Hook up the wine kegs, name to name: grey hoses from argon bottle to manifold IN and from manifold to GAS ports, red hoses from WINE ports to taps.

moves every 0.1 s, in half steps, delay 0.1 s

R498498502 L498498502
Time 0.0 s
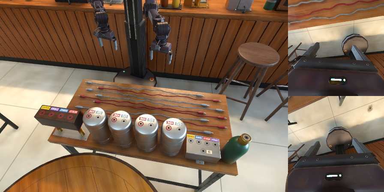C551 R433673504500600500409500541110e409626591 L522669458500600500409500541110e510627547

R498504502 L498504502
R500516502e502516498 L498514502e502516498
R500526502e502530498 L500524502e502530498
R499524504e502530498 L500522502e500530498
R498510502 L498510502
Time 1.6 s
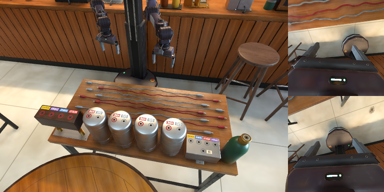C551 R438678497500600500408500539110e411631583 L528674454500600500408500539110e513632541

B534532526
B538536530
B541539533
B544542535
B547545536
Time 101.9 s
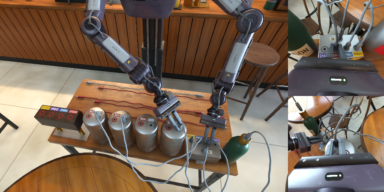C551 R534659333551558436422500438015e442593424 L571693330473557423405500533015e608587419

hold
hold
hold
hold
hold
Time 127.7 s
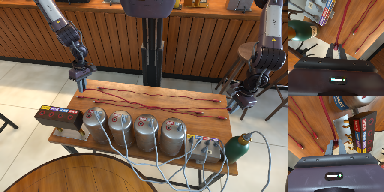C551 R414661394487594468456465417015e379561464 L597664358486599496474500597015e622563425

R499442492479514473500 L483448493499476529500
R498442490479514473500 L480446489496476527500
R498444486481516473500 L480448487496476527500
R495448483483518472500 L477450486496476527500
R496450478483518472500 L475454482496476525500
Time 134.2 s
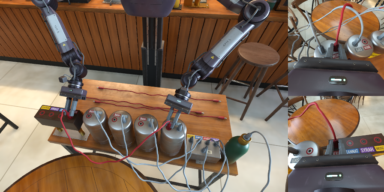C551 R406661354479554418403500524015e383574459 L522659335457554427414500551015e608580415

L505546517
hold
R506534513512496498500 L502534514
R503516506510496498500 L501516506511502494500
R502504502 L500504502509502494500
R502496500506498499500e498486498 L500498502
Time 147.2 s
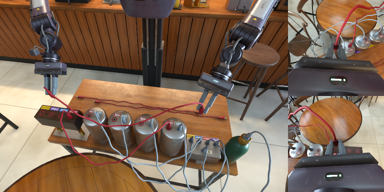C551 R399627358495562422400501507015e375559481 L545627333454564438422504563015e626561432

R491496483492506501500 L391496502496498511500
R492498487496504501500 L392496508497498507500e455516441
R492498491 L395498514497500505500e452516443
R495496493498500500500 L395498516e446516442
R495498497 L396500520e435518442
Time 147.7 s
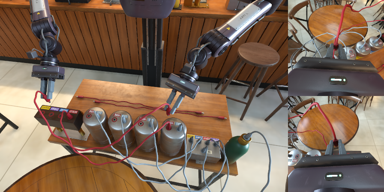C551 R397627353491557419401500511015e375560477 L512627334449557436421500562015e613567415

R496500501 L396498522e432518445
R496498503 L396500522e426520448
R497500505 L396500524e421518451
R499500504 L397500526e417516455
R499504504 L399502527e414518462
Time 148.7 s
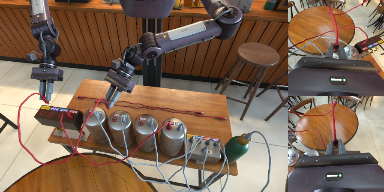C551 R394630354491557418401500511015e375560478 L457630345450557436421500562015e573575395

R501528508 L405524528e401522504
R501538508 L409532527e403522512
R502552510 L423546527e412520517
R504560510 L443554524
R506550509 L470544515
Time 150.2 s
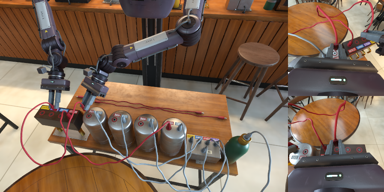C551 R394648356491557418401500511015e376566473 L430645353450557436421500562015e542584399

R504496501
hold
hold
hold
hold
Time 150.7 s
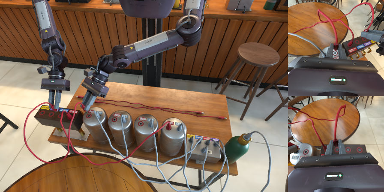C551 R394648356491557418401500511015e376566473 L430646353450557436421500562015e543584399

hold
R503512504 L503510504
R503526506 L501524504
R503532506e507510479 L501532504
R502530502 L500530502
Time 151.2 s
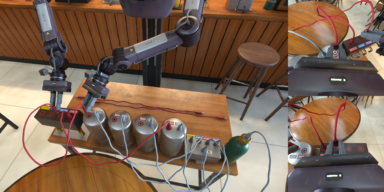C551 R394652356492557418401501511015e377567472 L430649354450558436421500562015e542585400

R502524502 L502524502
R505518503 L505516503
R503512504 L505512503
R502510502 L503512504
R502514502 L502514502
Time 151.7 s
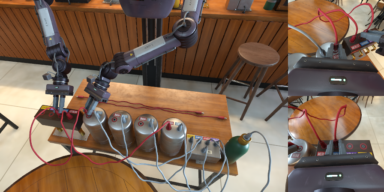C551 R394658356491557418401500511015e378569469 L429656354449557436421500562015e540588401

R502516502 L502516502
R503516504 L503516504e488500504
hold
R502514502
hold
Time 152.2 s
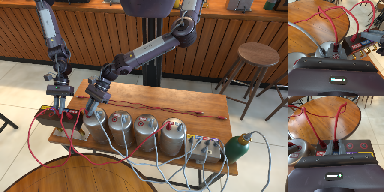C551 R394659356491556418401500511015e378570468 L430657354449556435421500561015e539588402

hold
R505526507504500499500 L505524505504500497500
R508542513506500501500 L510540509506500497500
R509548515508498501500 L510546511505502495500
R509554517 L512550512
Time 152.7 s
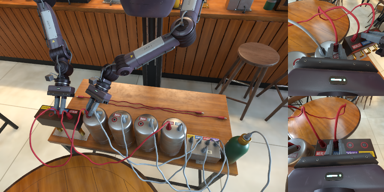C551 R394660357490554416401500512015e379572467 L430659354449554434421499561015e538589403

L512546512509502490500
R509550517516498497500
hold
R509542515 L510542511
R506526509512496498500 L507526507
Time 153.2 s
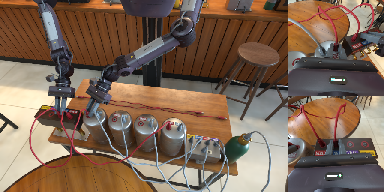C551 R394661357489554417401500512015e379572467 L430659354449554434421499561015e538589403

R505508503510496498500e498488498 L503510504507502493500
R504500501 L503500504
R504494501 L503496504502502498500
R504492501 L503494504
R504492501500500500500
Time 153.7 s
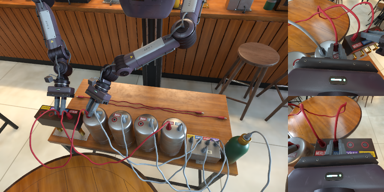C551 R394661356491558419401500511015e379571468 L430659353449557435421500562015e539589402

L503494504500500500500
hold
R502492502498500500513 L503494504500500500513
hold
hold
hold
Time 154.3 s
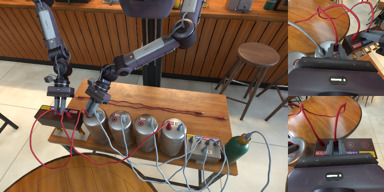C551 R394661356491558419401500511015e379570468 L429658353450558436421500562019e539589402

hold
hold
hold
hold
hold
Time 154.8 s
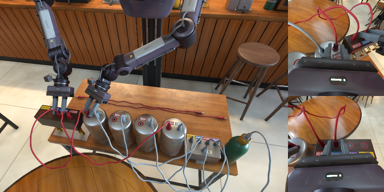C551 R394660356491557418401500511028e379570468 L429658354450557436421500562028e539589402

R505500503
hold
hold
hold
R502486514 L514486512
R505472530 L528472522e528486485
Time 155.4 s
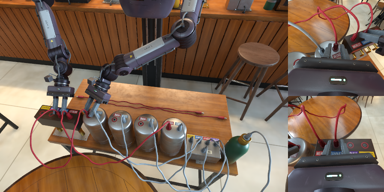C551 R394660356491557418401500511028e379570468 L429658354450558436421500562028e539589402

R512462545504498501500 L556464531502502498500e555480477
R520462556510496500500 L583462537503504491500e579480477
R523472551516492501500 L601472534505510483500e588482483
R521486541525488504500 L608486524510514476500e583480490
R517498532531484505500 L606502515511516470500e570478494
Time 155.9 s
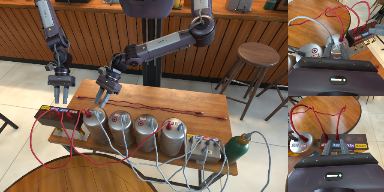C551 R397652368493563423400499508028e375564479 L446650362451562439424504565028e557584397

R516506526533482505500 L603508507513518467500
R516514524532480507500 L605514507513518467500
R518516523530480507500 L611518508513516467500e553476501
R522518523530478507500 L617522507513516467500e551470502
R522522523528478508500 L618524504511516468500
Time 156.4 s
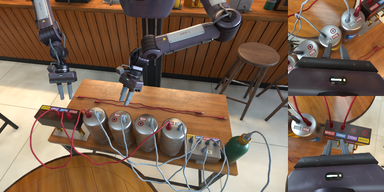C551 R402655375501582443401493489028e375561476 L475652364463581454438516577028e576578397

R520524523526476508500 L618526502511516470500
R518524525526476510500 L616528505513516469500
R516524526524476510500 L617528507511516470500e538478510
R517524528524476510500 L615528507511516472500
R517526530522474512500 L615528509511516472500
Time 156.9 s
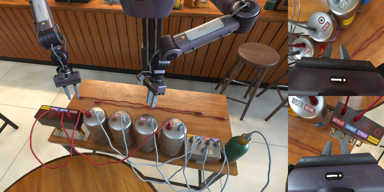C551 R407662382504595468407491463028e379560464 L509660365484594469459523588028e592571400

R517526530522474512500e520498450 L615528509509516472500
R516528532522474512500e522496450 L613530511509516472500
R514528532520474513500 L613532511511514472500
R512530535519474515500 L611532512509514472500
R512530536519474517500 L614532513509514472500e518496511
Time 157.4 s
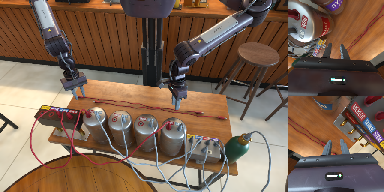C551 R410669389498599487419491442028e383560455 L537668368503598478477522595028e599569404

R512528536519472517500 L610532516509514472500e513496508
R511530539519472517500 L610532514510514474500e510502509
R508532537517474517500 L608532512510514474500e512502508
R508532537515474520500 L604532513510516474500
R508530535515472520500 L596532514510514474500
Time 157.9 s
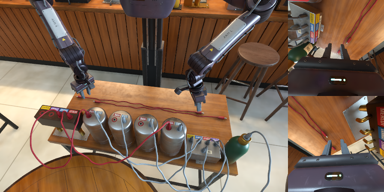C551 R413679399482598503441492420028e392564442 L570678371528595486497515599028e605569408

R508528533518472521500 L587530514508514474500
R505526530518474521500 L579528511508514474500
R504526526516474522500 L573528510508512476500
R505528528514474524500 L569528511507512479500
R504530526514476524500 L567530511507510481500e485514492
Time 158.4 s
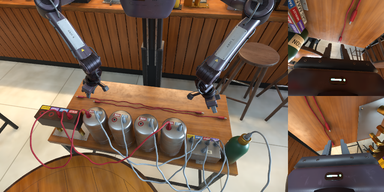C551 R415686406462592511463495407028e401569433 L591686374546588489511506599028e604572408

R504536526512478522500 L569536513505508483500e488524498
R504540524512482520500 L562540510504506487500e500532510
R503534518506488513500 L544536509
R502526512 L521526505
R499516506 L505512503
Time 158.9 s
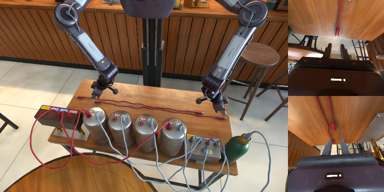C551 R416696412444582511481500402028e416580426 L608697376556582490518499598028e604578410

hold
hold
hold
hold
hold
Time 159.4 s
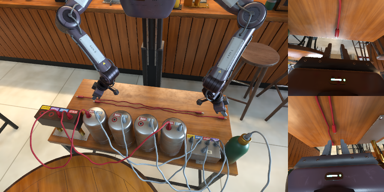C551 R416698413444582511481500402028e417582426 L609698376556582490518500598028e603579410

hold
R496500503 L496496503
hold
R496500503
hold
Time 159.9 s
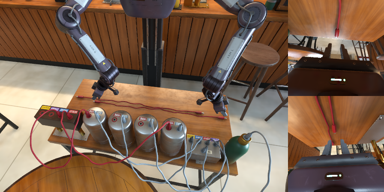C551 R416698413444582511481500402028e417582426 L609698376556582490518500598028e603579410

hold
R501516504500500500493 L499514504500502500493
R501534504500502500500 L499532504
R501548506e518544511 L499546504
R501550504500502500500e517550517 L498548502
R501540504e511540518 L496536503
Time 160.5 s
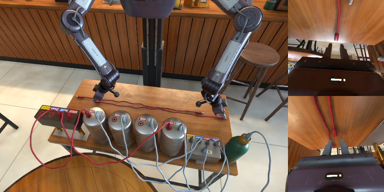C551 R416705413444582512480500402021e420587427 L609705376556582490519499598021e600583409

R498524502e508526513 L498522502
R496510499 L498512502
R497504494 L498508502
R499504494 L500506502
R500508498 L498504502
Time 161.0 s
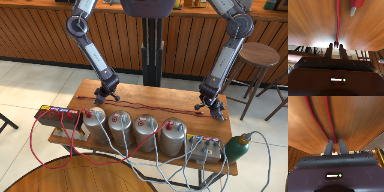C551 R416711412444582512480500402022e422594430 L609712376556582489519500598021e596588409

R498510500 L498504502
R498508502 L498504502
Re499508506
hold
hold
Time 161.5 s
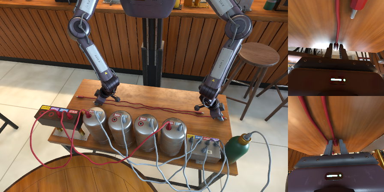C551 R416713412444582512480500402021e423595431 L609713376556582489519500598021e595589409

R498500502500500500479 L498500502500500500479
hold
hold
hold
hold
hold
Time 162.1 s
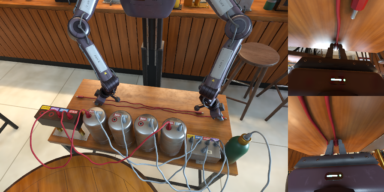C551 R416713412444582512480500402016e422596431 L609713376556582489519500598016e595589409

hold
hold
R500482502 L499480504
R500460502500500498500 L497458505
R499428496495502493500 L494426499499498504500
R499408494490506488500 L489406498497494507500
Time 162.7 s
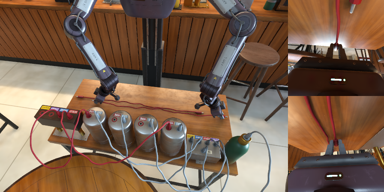C551 R416707412445583511480500402016e420593431 L608707376556582489519500598015e598586409

R499406492483512483500 L489404496495492509500
R496418490480514477500e417428534 L489416496494492511500e543446517
R498432488477514473500e421434546 L489430494494490515500
R498442488477516473500 L488440492492490515500
R498448488477516473500 L489446494492490515500
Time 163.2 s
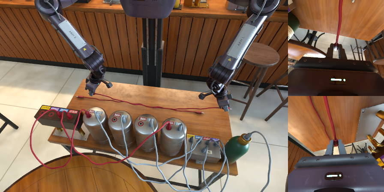C551 R416685408463593501468488406016e397574438 L605685374547588489511507599015e612570415

R498450486477516473500 L489450494493490517500
R496450487479516473500 L488450492493490517500
R496450487479516473500 L487450492493488517500
R496450487479518473500 L484448489491488518500
R495448483480518475500 L484446489491488520500
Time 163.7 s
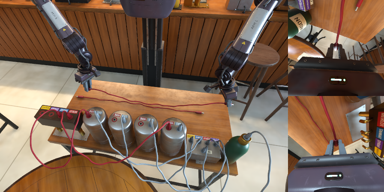C551 R416671404486598485449480416016e381564458 L602671372533593486499515599015e621563424

R494446479480520475500 L484446487491488520500
R494446479481520473500 L483446485491488520500
R494446477482520475500 L481446485491486522500
R494444475480522475500 L479444483491486522500
R491446473480522475500 L476446480490486522500
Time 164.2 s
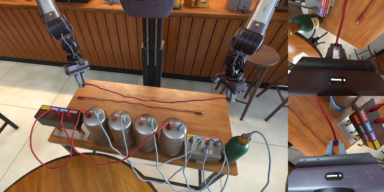C551 R414656398505595468430481432015e375560477 L597656367517597481483521596015e627559433

R489448473482522477500 L474446478490486522500
R489450469482524477500 L472448476490486524500
R488452467482524477500 L469450473490486524500
R486454466482524479500 L467454471488484526500
R483456462483526481500 L462456468488484526500
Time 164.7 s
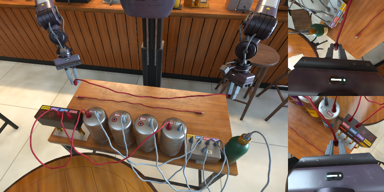C551 R411641388516584448412489455015e374559491 L588641359496596471463525589015e630557440

R483458460483528481500 L458458465489484528500
R481462457483530483500 L453462461487482529500
R478466453483530485500 L450468458487482529500
R478470451484528487500 L448474456487482531500
R478476451484528490500 L444478455485482531500
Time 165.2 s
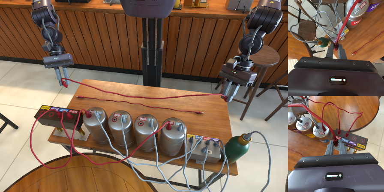C551 R406632376513573433402498479015e374558492 L577632349479589460444523580015e630557440

R476482451485530492500 L441482453485482531500
R474486454485530494500e498500466 L438484456487480531500e492500477
R472486456486528498500 L436488460487480531500e487502474
R473488460486524502500 L433488465485482529500e488506476
R474492466488520504500 L426492472485482529500e485508470
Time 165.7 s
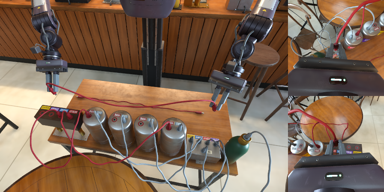C551 R398628361495562421400502508015e374559484 L558628335463573442424512564015e627558434

R472492468490514504500 L415492478487482529500
R469492473494510503500 L402492482488484526500
R470494481496506501500 L393494492491488520500
R472498489498502500500 L391496502494492513500
R473500496 L393500514495496507500
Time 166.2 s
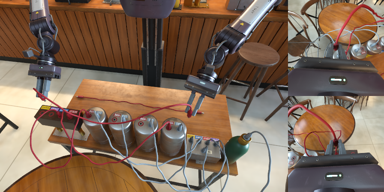C551 R391627355487558419401500516015e375560480 L534627330458559431415501553015e622561425

R476500504 L394502522e447512440
R477506510 L395508528e439514439
R480516512 L397512527e433520442
R480532514 L403528528e430524447
R484548513 L412542529e432528455
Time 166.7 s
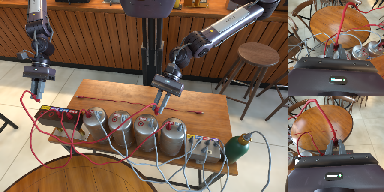C551 R384630355487557419401500516015e375560481 L505629336458557430415500552015e607565410

R488566514 L432558528e438536468
R494572513 L457564521e452534480
R500558512 L480554515
R506536509 L497532509
R505516507 L505512505
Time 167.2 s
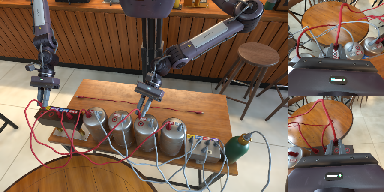C551 R381646358487557419401500516015e375564478 L491644341458557430415501552015e593573402

hold
hold
hold
hold
hold
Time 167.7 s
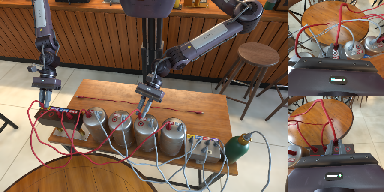C551 R381648359487557419401500516015e376565478 L491645341458557430415500552015e593574402

R504496501
R506494501 L504500499
hold
hold
R502498502 L503498504
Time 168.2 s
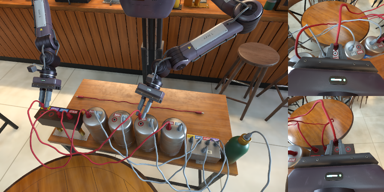C551 R382647358487557419401500516015e376565478 L491646341458557430415500552015e593574402

hold
hold
hold
hold
hold
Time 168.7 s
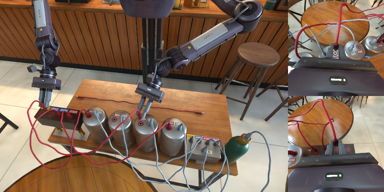C551 R382648358487557419401500516015e376565478 L491646341458557430415500552015e593574402

R503514504 L502512502
R503530506 L501524504
R503534504 L501532504
R502530502e506512477 L502530502
R505524503e506508475 L502524502
